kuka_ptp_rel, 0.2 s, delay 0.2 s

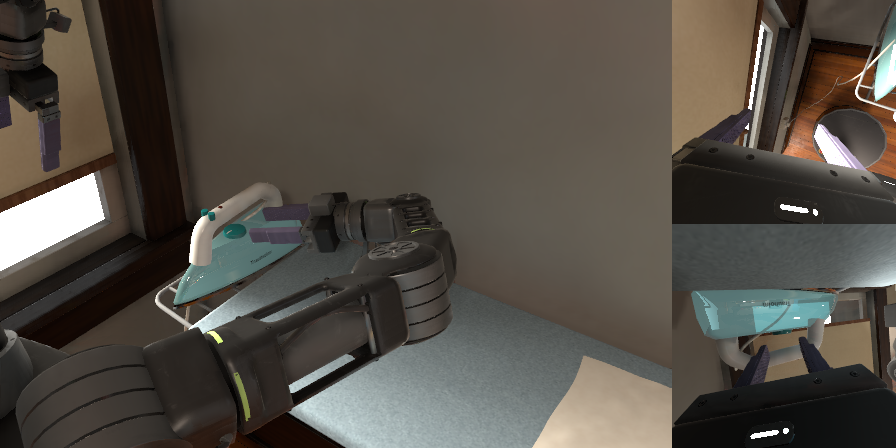R joints 21 82 48 59 5 72 68, 562 102 967, -31 92 -22, -94 -34 -10, 51. L joints -108 40 -131 123 -6 66 -24, 325 363 1143, 0 34 -94, 0 -94 -34, 110. Torso joints 594. Camera -84 -527 1525, 68 50 -53, 59 -81 0

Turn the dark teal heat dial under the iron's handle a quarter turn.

R: PTP_REL {A1 1.46, A2 2.15, A3 1.83, A4 0.17, A5 -0.78, A6 -0.76, A7 1.13}
R: GRIP(51.4)
L: PTP_REL {A1 0.03, A2 -0.01, A3 0.06, A4 0.15, A5 0.00, A6 -0.17, A7 0.06}
SET_torso({t1 1.0})
